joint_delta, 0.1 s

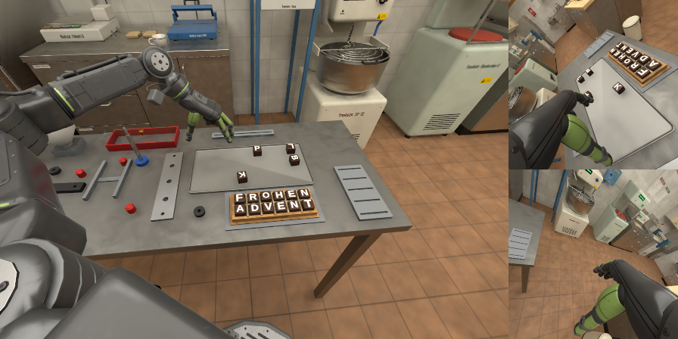R joints 143 78 -97 102 95 -98 24, 391 -411 349, 0 0 -100, 100 0 0, 96, tips 15 -12 123, 21 106 124, 4 106 125, -13 107 122, -28 104 102. L joints 95 73 -91 87 116 -70 -49, 476 374 103, -3 5 -100, -51 86 6, 96, tips 15 12 123, 23 -106 124, 7 -107 126, -10 -40 66, -22 -39 60. Torso joints 401. Base. Head 27 47. Camera 93 36 490, 61 31 -73, 45 -89 0

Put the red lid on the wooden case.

R500499500499500500500500 L528548470491457549603500t500500500i500500500m500500500r500500499l500500500 B500500500
